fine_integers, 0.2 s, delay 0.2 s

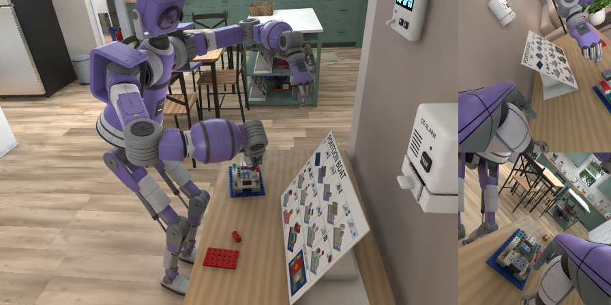R 473 -143 130, 10 5 -99, -45 89 0, 29, tips 15 16 124, 15 77 125, 6 44 74, -10 40 66. L 549 167 264, 1 1 -100, -64 77 0, 26, tips 15 -18 124, 15 -75 125, 7 -44 74, -10 -40 66. Base. Camera 789 -979 761, -37 77 -52, 92 39 -7
47327,-14293,12993,-6971,29527,369,2912,1495,1609,12402,1527,7690,12523,637,4351,7375,-979,4029,6587,54853,16733,26385,-10614,29447,81,2638,1498,-1794,12444,1488,-7513,12523,658,-4351,7374,-984,-4023,6579,0,0,0

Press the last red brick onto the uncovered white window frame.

48337,-22620,9479,-8954,28682,544,2918,1508,1584,12403,1529,7705,12523,638,4352,7386,-981,4028,6596,54865,16739,26388,-10614,29445,88,2689,1506,-1813,12446,1489,-7557,12520,658,-4354,7386,-982,-4022,6588,1,8,1
